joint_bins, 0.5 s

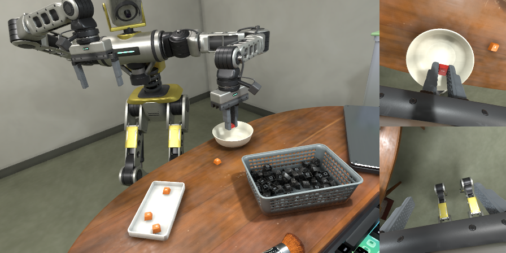R joints 115 6 -88 81 -66 98 -103, 401 39 243, 0 0 -100, 0 -100 0, 110. L joints 68 84 -66 108 88 -92 68, 371 421 69, 0 0 -100, 70 -71 0, 16. Torso joints 274. Camera 1039 456 432, -86 -22 -47, -18 98 -13

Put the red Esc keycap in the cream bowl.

128 128 128 128 128 128 128 255 126 130 127 130 128 131 128 0 128
